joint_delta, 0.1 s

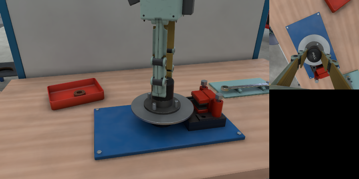R joints 36 38 102 0 40 84, 651 -457 133, 0 0 -100, 87 -50 0, 56. Torso joints 145. Camera 144 -305 372, 89 -14 -44, -16 -99 -3

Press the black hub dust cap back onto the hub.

R500500500500500500518
